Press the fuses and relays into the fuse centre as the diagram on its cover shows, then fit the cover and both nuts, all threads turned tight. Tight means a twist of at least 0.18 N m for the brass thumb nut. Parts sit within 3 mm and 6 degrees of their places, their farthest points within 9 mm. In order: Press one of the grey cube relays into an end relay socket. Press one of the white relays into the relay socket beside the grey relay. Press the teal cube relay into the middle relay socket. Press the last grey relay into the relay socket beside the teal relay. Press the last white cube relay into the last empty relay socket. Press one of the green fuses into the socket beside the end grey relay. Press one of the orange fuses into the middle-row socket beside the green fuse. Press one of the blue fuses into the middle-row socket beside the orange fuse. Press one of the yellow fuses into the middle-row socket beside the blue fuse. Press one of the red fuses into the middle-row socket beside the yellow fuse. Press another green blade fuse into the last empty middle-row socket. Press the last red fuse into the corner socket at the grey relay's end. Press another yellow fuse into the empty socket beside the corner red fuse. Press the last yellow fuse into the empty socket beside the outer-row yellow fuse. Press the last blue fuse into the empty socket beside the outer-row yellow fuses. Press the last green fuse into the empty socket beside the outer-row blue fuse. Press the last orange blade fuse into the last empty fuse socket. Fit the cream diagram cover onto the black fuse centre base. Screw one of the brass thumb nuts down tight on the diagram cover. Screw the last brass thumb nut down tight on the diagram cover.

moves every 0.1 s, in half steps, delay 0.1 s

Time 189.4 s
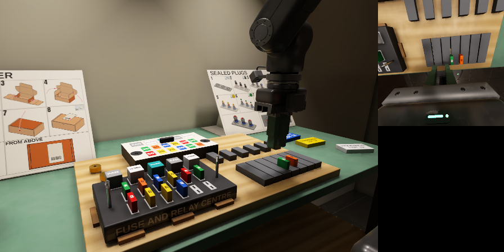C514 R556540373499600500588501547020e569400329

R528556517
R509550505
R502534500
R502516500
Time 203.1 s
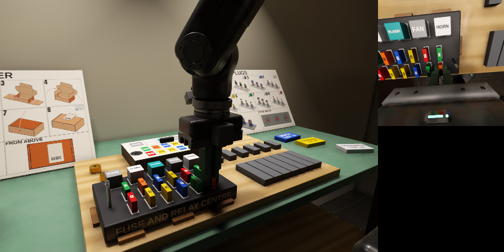C514 R513549349500600500588500548008e543408320

R502500500
hold
hold
R502500500500500500512
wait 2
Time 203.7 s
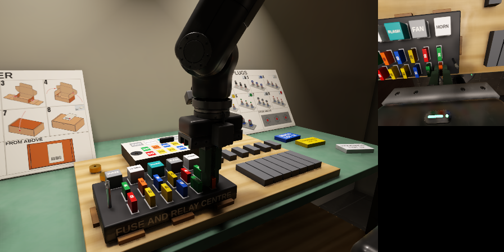C514 R513549349500600500588500548008e543408320

hold
hold
hold
R502486500
R502462500
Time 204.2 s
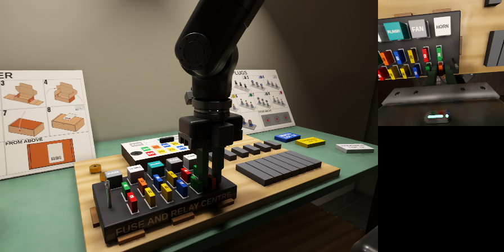C514 R513549349500600500588500548020e543408320

R497438508
R493422523
R483432546
R470462574
